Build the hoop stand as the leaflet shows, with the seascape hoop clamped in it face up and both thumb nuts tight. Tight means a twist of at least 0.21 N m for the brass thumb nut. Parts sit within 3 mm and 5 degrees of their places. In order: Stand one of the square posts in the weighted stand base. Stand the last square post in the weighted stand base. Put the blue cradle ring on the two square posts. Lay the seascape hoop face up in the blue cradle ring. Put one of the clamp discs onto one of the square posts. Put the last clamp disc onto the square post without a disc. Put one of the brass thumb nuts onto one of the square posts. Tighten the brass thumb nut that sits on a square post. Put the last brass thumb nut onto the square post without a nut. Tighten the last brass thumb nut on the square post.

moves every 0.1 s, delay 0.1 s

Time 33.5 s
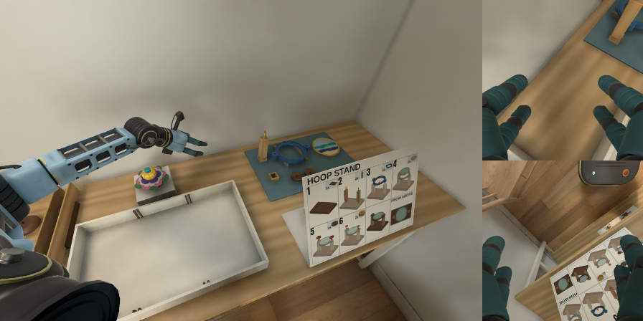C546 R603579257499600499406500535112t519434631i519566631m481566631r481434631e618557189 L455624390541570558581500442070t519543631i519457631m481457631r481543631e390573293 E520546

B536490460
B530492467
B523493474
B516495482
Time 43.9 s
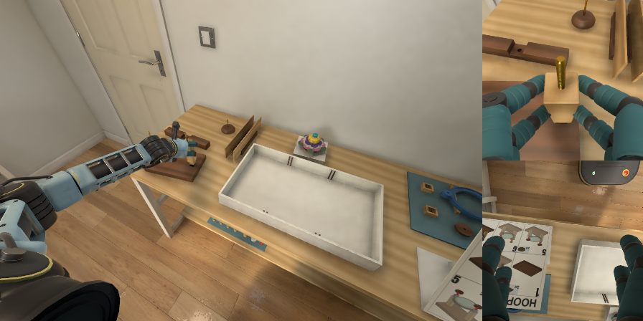C546 R604579257499600500406500535112t519434631i519566631m481566631r481434631e619557190 L445637402520562576596501473023t519519630i519480631m481480631r481519631e397582296 E520546

hold
hold
hold
hold
hold
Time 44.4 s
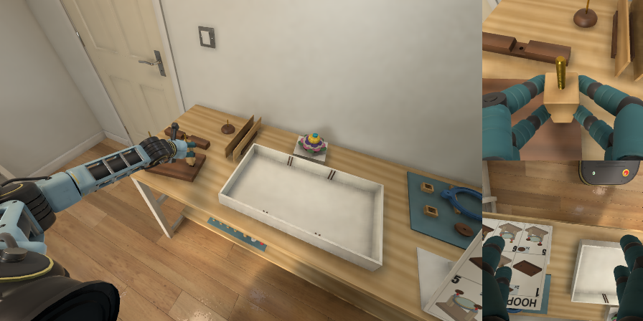C546 R604579257499600500406500535112t519434631i519566631m481566631r481434631e619557190 L445638401520562576597502474023t519519630i519480631m481480631r481519631e396582296 E520546

L500500499
L500503499
L500505499
L500506499
L500507499
L499507499
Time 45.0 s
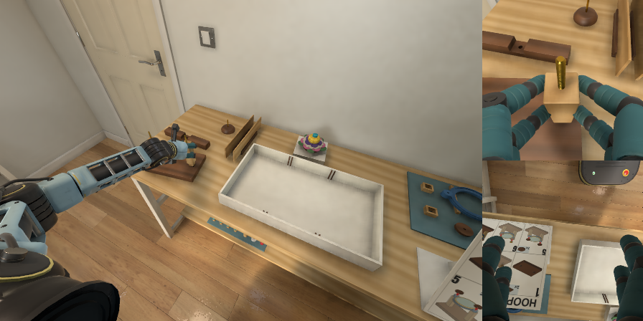C546 R604579257499600500406500535112t519434631i519566631m481566631r481434631e619557190 L445639401520562576596502474023t519519630i519480631m481480631r481519631e397583296 E520546

L499507499
L499506499
L500506498
L500507499
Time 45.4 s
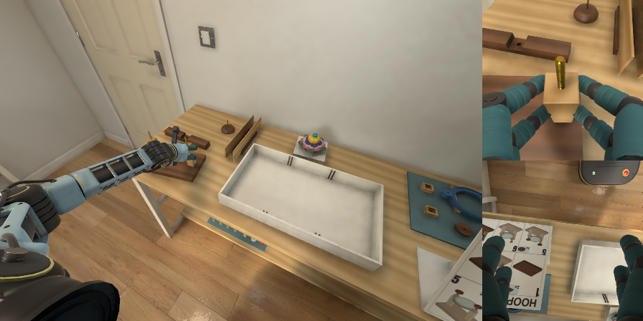C546 R604579257499600500406500535112t519434631i519566631m481566631r481434631e618557190 L445642401520562576596501474023t519519630i519480631m481480631r481519631e397584296 E520546

L500506499
hold
hold
hold
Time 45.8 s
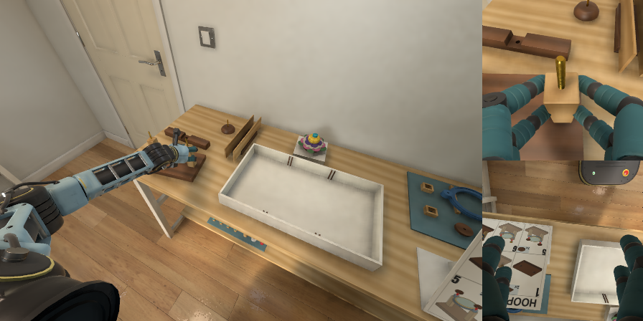C546 R604579257499600500406500535112t519434631i519566631m481566631r481434631e618557190 L445643401520562576596502474023t519519630i519480631m481480631r481519631e398585296 E520546

hold
Lt500486495i500526488m500526488r500476489
Lt499500500i500501500m500499500r500499500
Lt500502500i500498500m500498500r500502500
Lt500504500i500496500m500496500r500504500
Lt500510500i500491500m500490500r500510500
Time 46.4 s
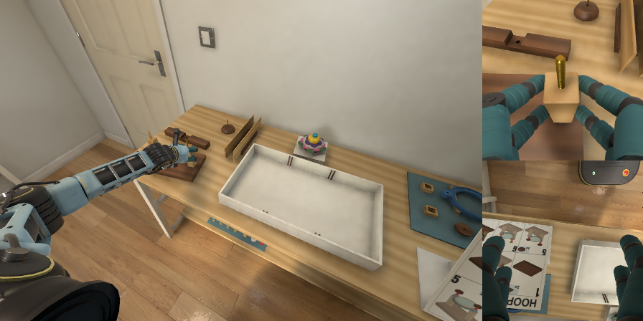C546 R604579257499600500406500535112t519434631i519566631m481566631r481434631e618557190 L445643402520562576597502474027t518521631i519477631m481478631r481521631e398585296 E520546

Lt500517500i500484499m500484499r500517499
Lt500513501i500488500m500488500r500513500
Lt500506500i500493500r500507500
Lt500501500i500498500m500498500
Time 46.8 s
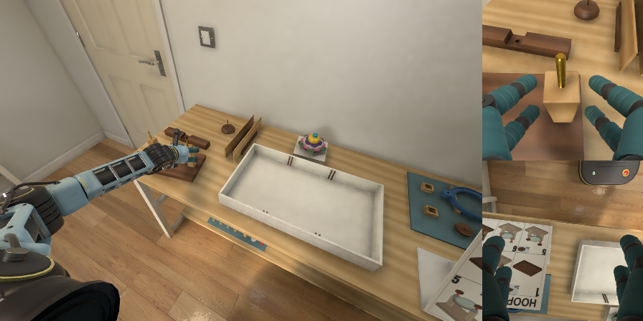C546 R604579257499600500406500535112t519434631i519566631m481566631r481434631e619557190 L445644401520562576597502474055t519536631i519465631m481465631r481535631e398585296 E520546

hold
L498495494
L496487484
L493476473i500501500m500501500
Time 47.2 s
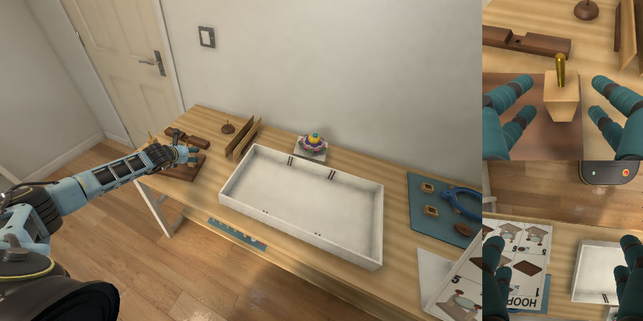C546 R604579257499600500406500535112t519434631i519566631m481566631r481434631e618557190 L445643400520562576596502474058t519537631i519463631m481463631r481537631e398585296 E520546

L492465465499501500500
L495452466499502501500t500496500i500505500m500505500r500495500
L499439473498504502500t500487498i500519497m500519497r500480497
L507430481496506504500t500495500i500505500m500505500r500495500
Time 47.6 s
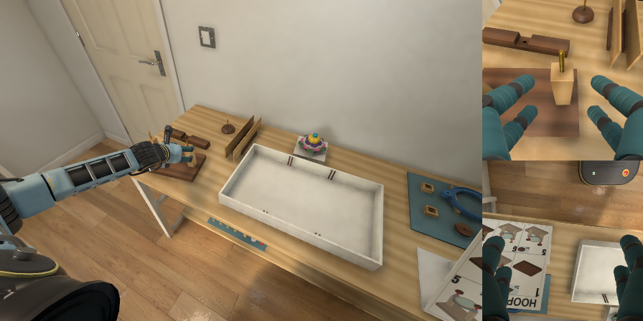C546 R604579257499600500406500535112t519434631i519566631m481566631r481434631e619557190 L443631391520562576596502473052t519534631i519466631m481466631r481534631e389576291 E520546

L514424487493509507500t500494500i500508499m500508499r500492499
L523437488490515510500t500502501i500495501m500495501r500505501
L534462486486523513500i500496501
L538496485486526513500
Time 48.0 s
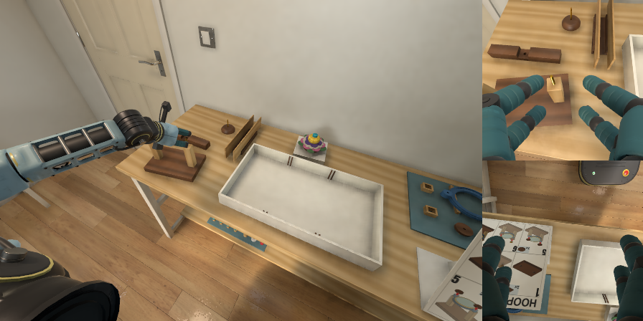C546 R604579257499600500406500535112t519434631i519566631m481566631r481434631e619557190 L447610386522569569592508463040t519528631i519473631m481473631r481527631e385565290 E520546

L533528487488524511500
L523545491492517507500t500501500
L513544494495510504500
L507532496
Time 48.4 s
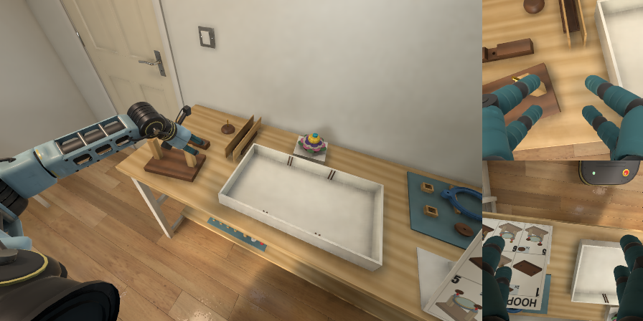C546 R604579257499600500406500535112t519434631i519566631m481566631r481434631e618557190 L457618382528580553579512440044t519530631i519470631m481470631r481530631e390571295 E520546

L503517497499502501500
hold
L500502499500501500500
hold
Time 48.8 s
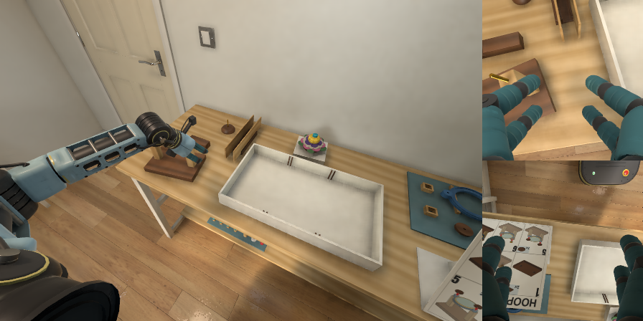C546 R604579257499600500406500535112t519434631i519566631m481566631r481434631e619557190 L459624381528581551577512438044t519530631i519470631m481470631r481530631e392574296 E520546

hold
L499499499
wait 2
B501499498
B505497491
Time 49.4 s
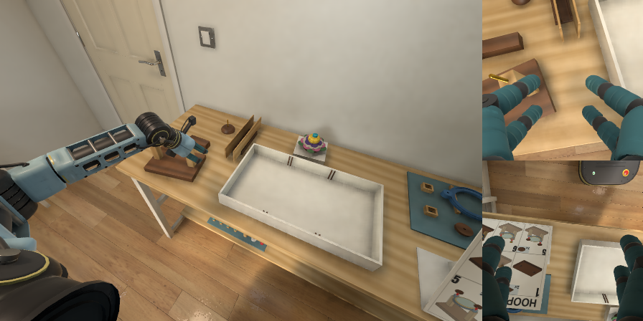C546 R604579257499600500406500535112t519434631i519566631m481566631r481434631e619557190 L459624382529581551577512437044t519530631i519470631m481470631r481530631e392574296 E520546

B511494482
B518491471
B523487462
B528483453
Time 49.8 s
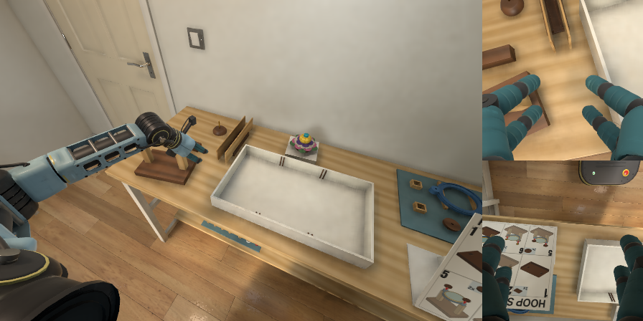C546 R604578258500600500406500535112t519434631i519566631m481566631r481434631e620557190 L459624382529581551577512437044t519530631i519470631m481470631r481530631e396574299 E520546

B533480445
B537478437
B540476431
B543473426
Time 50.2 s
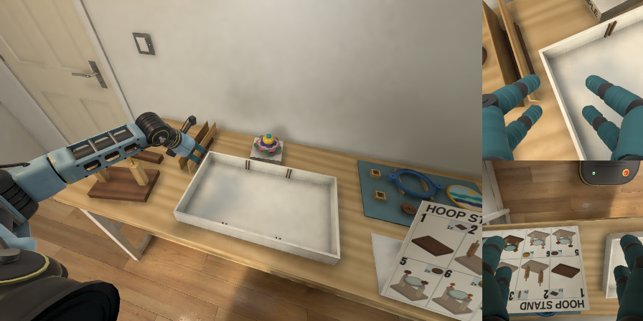C546 R604579257500600500406500535112t519434631i519566631m481566631r481434631e620557189 L459624382529581551577512437045t519530631i519470631m481470631r481530631e397574300 E520546

B546472422
B547471419
B548470417
B548469417
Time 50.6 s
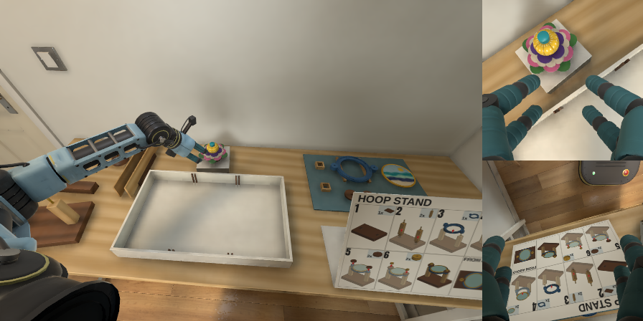C546 R604579257500600500406500535112t519434631i519566631m481566631r481434631e619557190 L459624381529581550577512437045t519530631i519470631m481470631r481530631e393574296 E520546

B548470418
B546471420
B545472423
B542474428
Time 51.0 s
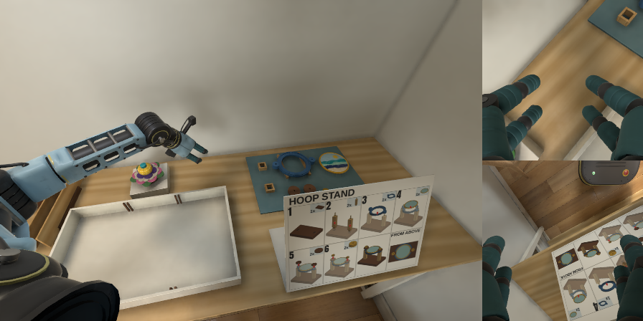C546 R603579257499600500406500535112t519434631i519566631m481566631r481434631e618557190 L458624381529581550577512437045t519530631i519470631m481470631r481530631e392574295 E520546

B538477434
B534480441
B530482449
B526485458
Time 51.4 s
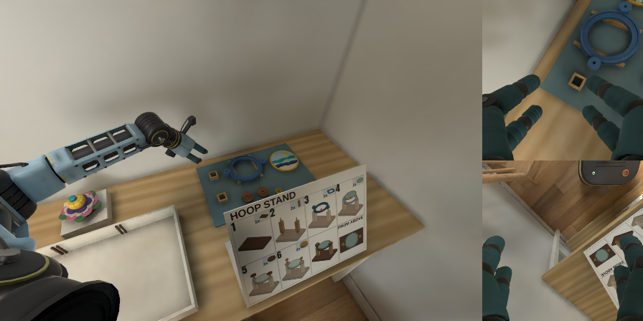C546 R603579257499600500406499535112t519434631i519566631m481566631r481434631e618558189 L458624381528582550577512437045t519530631i519470631m481470631r481530631e391574295 E520546

B520489467
B514492476
B508495486
hold
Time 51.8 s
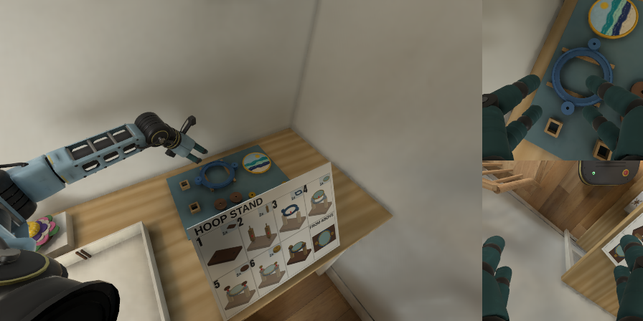C546 R603579257499600500406499535112t519434631i519566631m481566631r481434631e618558189 L458624381528582550577512437045t519530631i519470631m481470631r481530631e391574295 E520546

hold
hold
hold
hold
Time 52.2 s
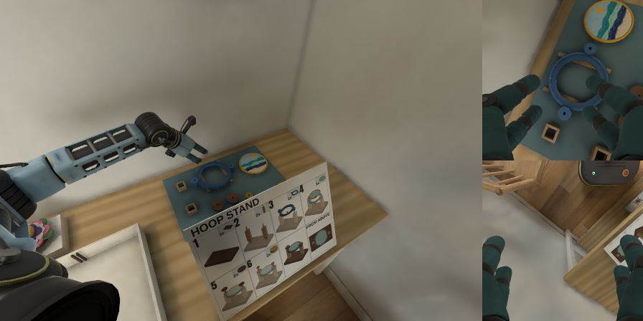C546 R604579257500600500406500535112t519434631i519566631m481566631r481434631e619558190 L459624381529581551577512437045t519530631i519470631m481470631r481530631e392574296 E520546

hold
hold
hold
hold
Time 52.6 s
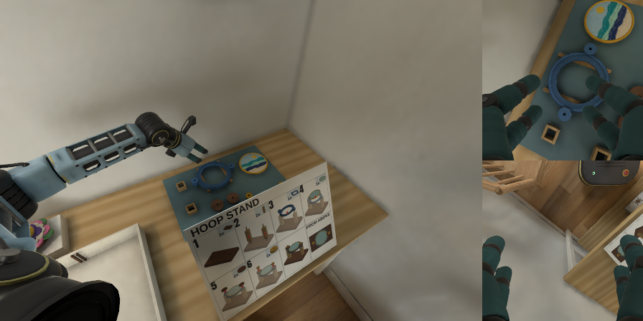C546 R604579257499600500406500535112t519434631i519566631m481566631r481434631e618557190 L459624381529581551577512437045t519530631i519470631m481470631r481530631e392574296 E520546

hold
hold
L503512499497507502500
L506526499494516505500
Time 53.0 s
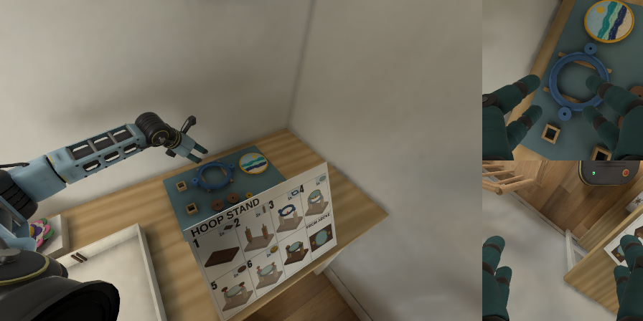C546 R604579257499600500406500535112t519434631i519566631m481566631r481434631e619557190 L459624382529581551577512437045t519530631i519470631m481470631r481530631e392574296 E520546

L509544499490526507500
L511553499488532507500
L511549498489530505500
L510539498491525503500
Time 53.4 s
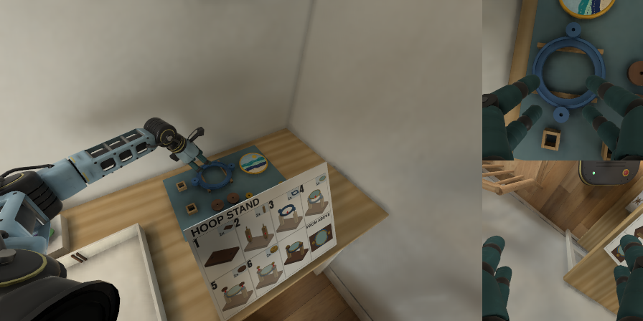C546 R604579257499600500406500535112t519434631i519566631m481566631r481434631e619557190 L462638381534588532555509417045t519530631i519470631m481470631r481530631e398579300 E520546

L506523498
L503510498498508501500
L500503498
hold
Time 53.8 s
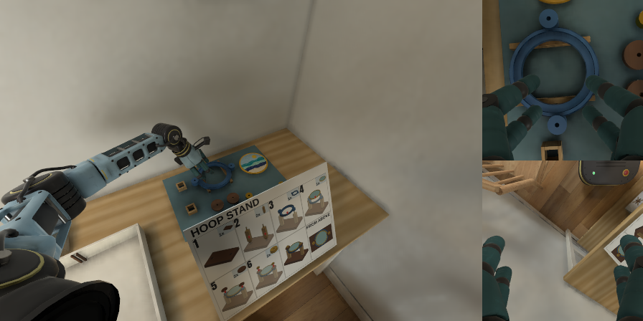C546 R603579257499600500406500535112t519434631i519566631m481566631r481434631e618557190 L464646380537591520540504408045t519530631i519470631m481470631r481530631e405584303 E520546

hold
hold
L507505496497500506500
L515511492493500512500
L526519488488500521500
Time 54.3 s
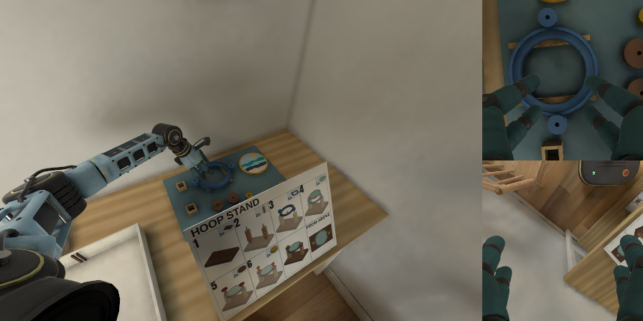C546 R604579257499600500406500535112t519434631i519566631m481566631r481434631e619557190 L464647380536591520539504408045t519530631i519470631m481470631r481530631e406584304 E520546

L532524486485500526500
L531528487486500526500
L525530489489500522500
L515529492494500514500
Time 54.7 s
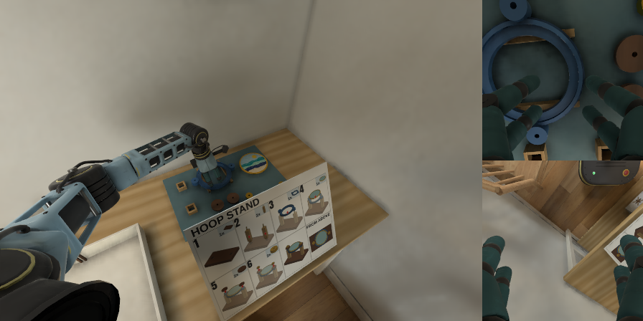C546 R604579257500600500406500535112t519434631i519566631m481566631r481434631e619557190 L471654377516598507538501408045t519530631i519470631m481470631r481530631e422586311 E520546

L506525495t500495500i500505500m500505500r500495500
L501516498
Lt500495500i500506500m500505500r500495500
Lt500495500i500506500m500505500r500495500
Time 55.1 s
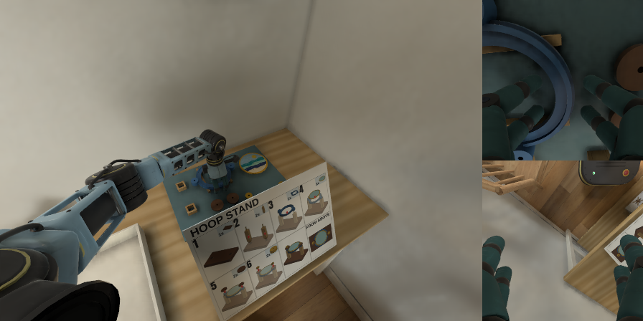C546 R603579257499600500406500535112t519434631i519566631m481566631r481434631e618557190 L476663374500600500538500408038t519527631i519473631m481473631r481527631e433588313 E520546

Lt500495500i500506500m500505500r500495500
Lt500495500i500506500m500505500r500495500
Lt500495500i500506500m500505500r500495500
Lt500495500i500506500m500505500r500495500
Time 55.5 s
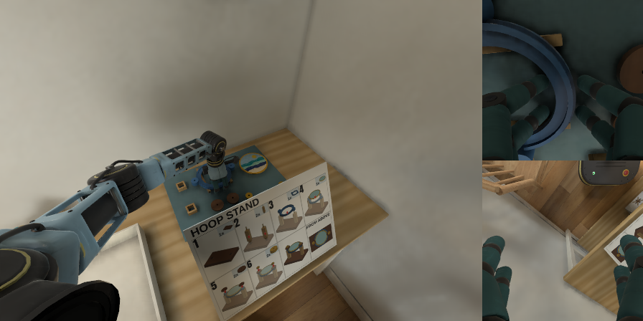C546 R603579257499600500406500535112t519434631i519566631m481566631r481434631e618557190 L476664374500600500538500408027t519522631i519479631m481477631r481522631e434588313 E520546

Lt500495500i500506500m500505500r500495500
Lt500495500i500503500m500505500r500495500
Lt500501500i500501499m500505500r500500499
Lt500489495i500519492m500517493r500483493
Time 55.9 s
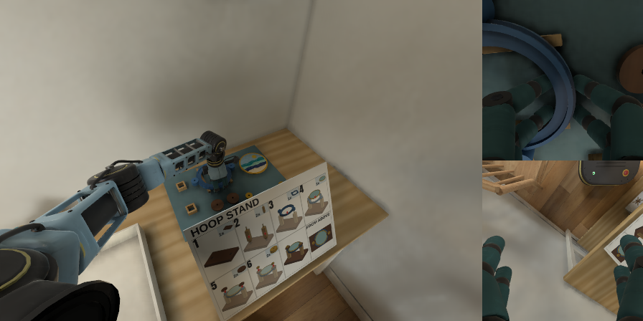C546 R603579257499600500406500535112t519434631i519566631m481566631r481434631e618557190 L476664374500600500538500408018t519517632i519483632m481483632r481517632e434588313 E520546

L499500499t500477488i500536479m500533481r500466481
Lt500475487i500537477m500534478r500463478
Lt500478489i500533480m500530482r500467481
Lt500479490
hold
L499493499
L499481499
L495467499500503500500
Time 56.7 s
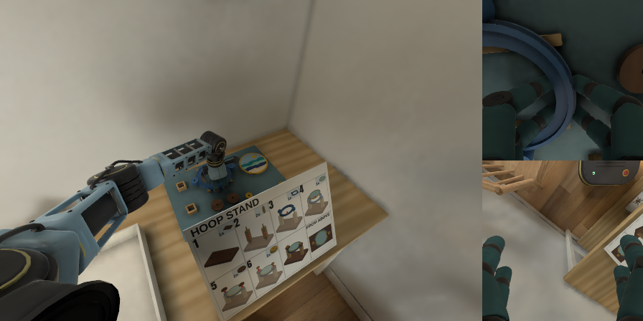C546 R603579257499600500406500535112t519434631i519566631m481566631r481434631e618557190 L476664374500600500538500408013t519515630i519485631m481486631r481516631e433588313 E520546

L487454498500509500500
L479446497500515500500t499476488i500537476m500534478r500464477
L472441496500520500500t499474485i500540472m500537474r500461473
L467440496499523500500t500471483i500543467m500540470r500458469
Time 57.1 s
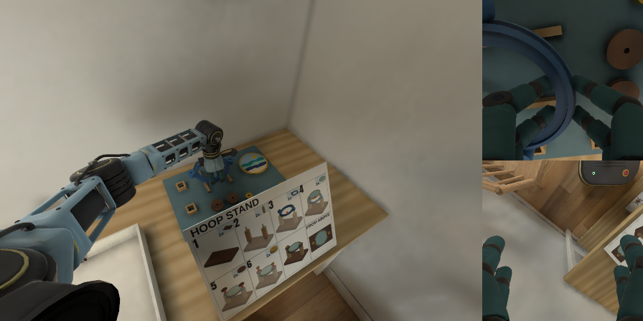C546 R603579257499600500406500535112t519434631i519566631m481566631r481434631e618557190 L473651374500600501531501405013t519515630i519485631m481486631r481516631e426584314 E520546

L466440495499525500500
L466441496499525500500t500472484
L467442496499524501500
L471449496499521501500
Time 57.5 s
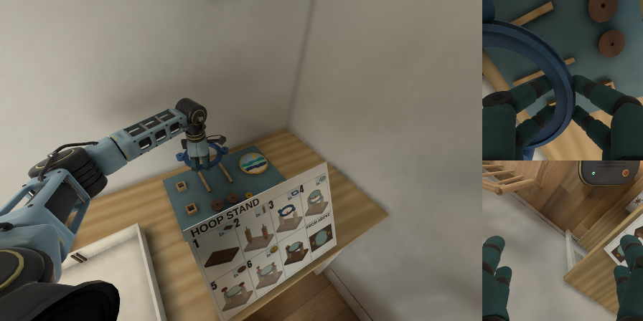C546 R603579257499600500406500535112t519434631i519566631m481566631r481434631e618557190 L463632373501600501505501400012t519514630i519485631m481486631r481515630e414576313 E520546

L477459497499517501500
L484473497499512500500
L491485498
hold
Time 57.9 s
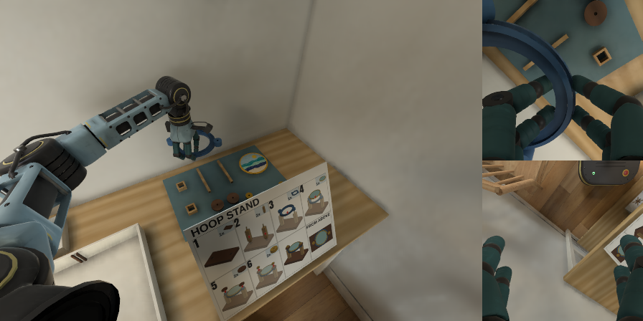C546 R604579257499600500406500535112t519434631i519566631m481566631r481434631e618557190 L455618372500600500484500401012t519514630i519485631m481486631r481515630e408570311 E520546

hold
hold
hold
B499501501
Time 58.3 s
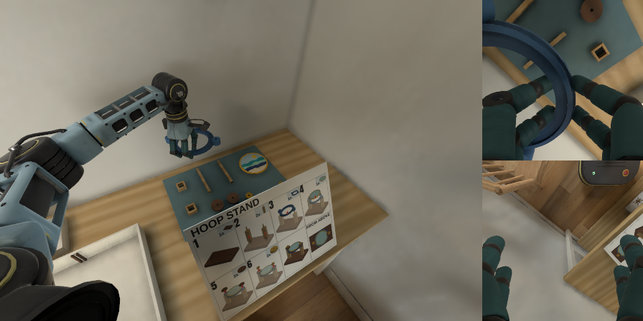C546 R604579257499600500406500535112t519434631i519566631m481566631r481434631e618557190 L454616372500600500482500402012t519514630i519485631m481486631r481515630e408569311 E520546

B495504505
B489509511
B482514517
B476518522
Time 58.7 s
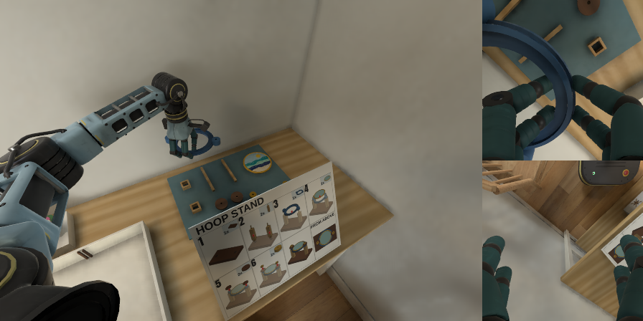C546 R603579257499600499406499535112t519434631i519566631m481566631r481434631e618557189 L453616372500600500482500402012t519514630i519485631m481486631r481515630e408569311 E520546

B471522527
B466526532
Lm500541469 B461530537
B457533541
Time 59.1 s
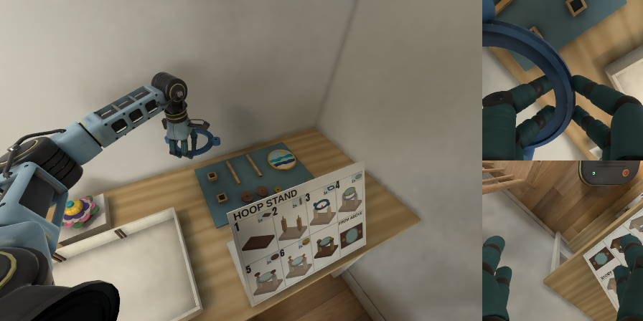C546 R603579257499600500406499535112t519434631i519566631m481566631r481434631e620558189 L453616372500600500482500402012t519514630i519485631m481486631r481515630e410569313 E520546

B453535545
B449538548
B445540551
B443541552
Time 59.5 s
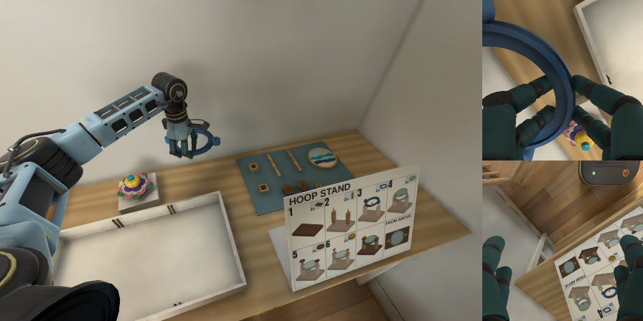C546 R603579257499600499406500535112t519434631i519566631m481566631r481434631e621558189 L453616372500600500482500402012t519514630i519485631m481486631r481515630e412569314 E520546

B442542554
B441543555
B440544556
B441543555
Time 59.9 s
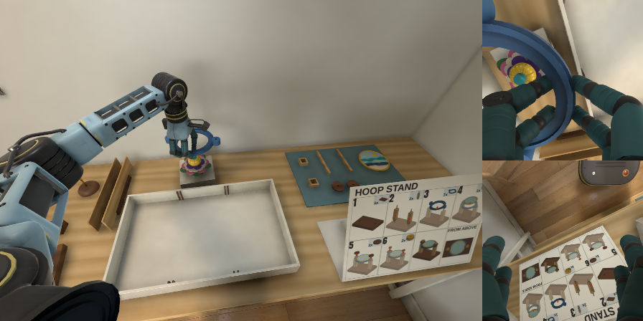C546 R603579257499600500406500535112t519434631i519566631m481566631r481434631e618558190 L454616372500600500482500402012t519514630i519485631m481486631r481515630e408569311 E520546

Lt499473485i501543467m501541469r501458470 B442542554
B444541552
B446540550
B449538548
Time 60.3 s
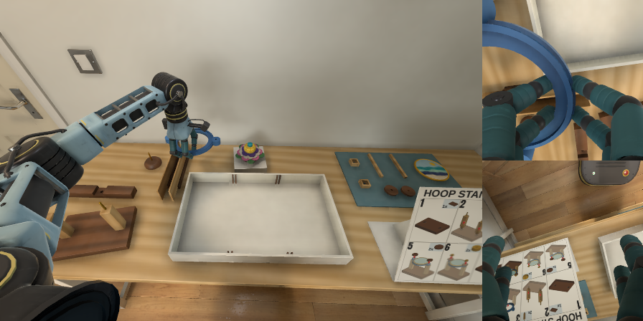C546 R604578257500600500406500535112t519434631i519566631m481566631r481434631e622557189 L454617372500600500482500402013t519514630i519485631m481486631r481515630e413569314 E520546

B452535545
B457532541
B462529536
B467525531
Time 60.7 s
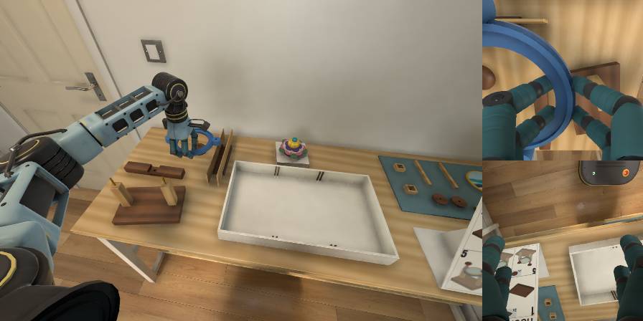C546 R604578257500600500406500535112t519434631i519566631m481566631r481434631e621557190 L454617372500600500482500402013t519514630i519485631m481486631r481515630e412569314 E520546

B472522527
B477518522
B483513516
B489508510
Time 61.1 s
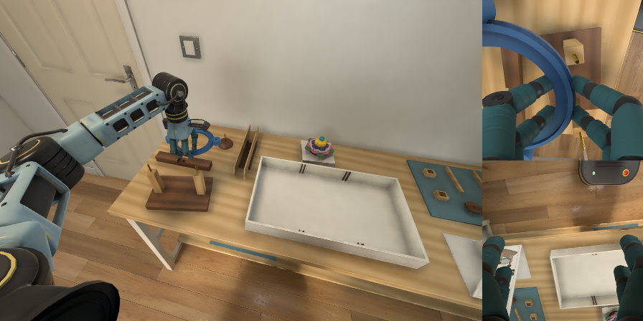C546 R604579257500600500406500535112t519434631i519566631m481566631r481434631e619557191 L454617373500600500482500402013t519514630i519485631m481486631r481515630e409569312 E520546

hold
hold
hold
hold
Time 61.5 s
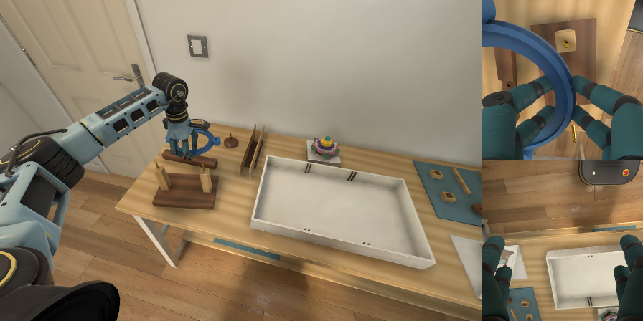C546 R604579257499600500406500535112t519434631i519566631m481566631r481434631e619557190 L454617373500600500482500402013t519514630i519485631m481486631r481515630e408569311 E520546

hold
hold
hold
Li501543467m501541468r501459470
